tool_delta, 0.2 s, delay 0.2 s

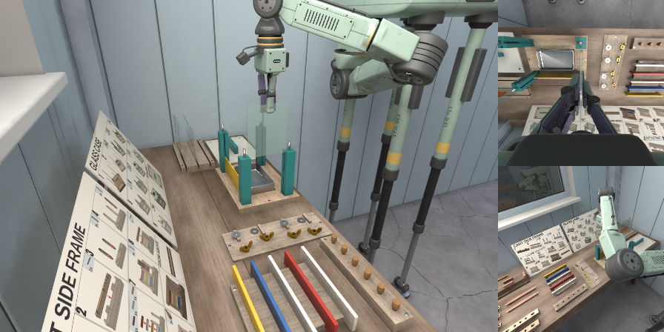R 51 222 789, 0 100 0, 35 0 -94, 3. Base. Camera 1252, 0 45 89, 100 1 0

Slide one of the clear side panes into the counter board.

R500499562500500500497
